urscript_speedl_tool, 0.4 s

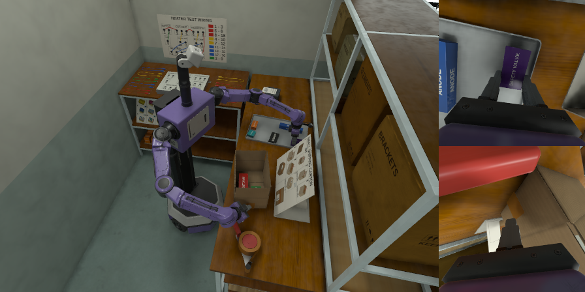R 139 1194 692, 57 59 57, -54 -25 80, 0. L 503 1228 1235, 10 99 -3, -30 0 -95, 45. Base. Camera 1276, -1 72 69, 100 1 0

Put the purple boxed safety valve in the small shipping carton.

speedl(in_tool([0.000, 0.000, 0.000, 0.00, 0.00, 0.00]), a=5) # right
rq_move(255) # right
speedl(in_tool([0.005, 0.020, -0.139, 0.03, 0.00, -0.26]), a=5) # left
rq_move(150) # left
set_base([0.000, 0.000, 0.000])
